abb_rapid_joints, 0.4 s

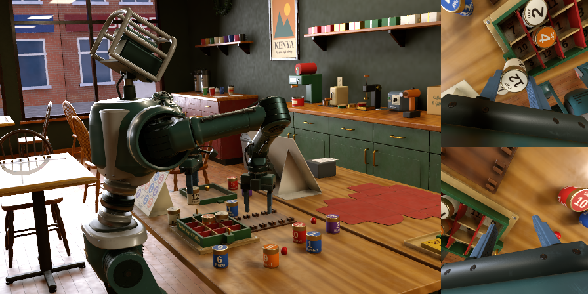R joints 102 23 -123 103 -83 60 29, 423 -86 107, -1 1 -100, 71 -70 -2, 66. L joints 101 45 -114 139 -97 74 50, 281 149 148, 0 1 -100, -69 -72 0, 46. Torso joints 432. Base. Camera -385 -1510 621, 42 89 -18, 90 -44 -4
T_ROB_R: MoveAbsJ [102.4,23.5,-122.6,103.1,-83.3,60.3,28.8], vmax, fine, tool0;
T_ROB_R: g_MoveTo 65.8;
T_ROB_L: MoveAbsJ [101.3,44.7,-114.4,139.0,-97.0,73.7,49.6], vmax, fine, tool0;
T_ROB_L: g_MoveTo 45.8;
Set_torso [432.5];
Set_base [0.0,0.0,0.0];

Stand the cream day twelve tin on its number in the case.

T_ROB_R: MoveAbsJ [103.1,34.7,-125.0,97.7,-81.0,61.6,11.7], vmax, fine, tool0;
T_ROB_L: MoveAbsJ [98.3,24.8,-109.3,136.8,-96.0,74.0,67.6], vmax, fine, tool0;
T_ROB_L: g_MoveTo 41.8;
Set_base [-0.2,0.0,0.0];
